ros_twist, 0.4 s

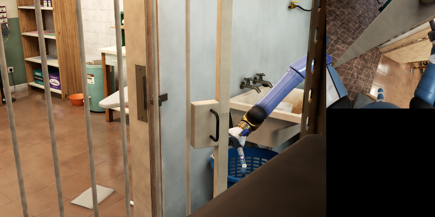R 267 551 919, 17 86 -49, 95 -1 32, 142, tips 0 -109 127, 95 55 129, -96 55 129. Camera -498 1661 1549, 65 -70 -31, -74 -67 -2

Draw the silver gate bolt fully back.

twist: {linear: {x: 0.028, y: 0.041, z: -0.001}, angular: {x: 0.00, y: 0.00, z: 0.00}}
gripper: {position: 0.142}
thumb: {thumb_x: 0.000, thumb_y: 0.000, thumb_z: 0.000}
index: {index_x: 0.000, index_y: 0.000, index_z: 0.000}
middle: {middle_x: 0.000, middle_y: 0.000, middle_z: 0.000}
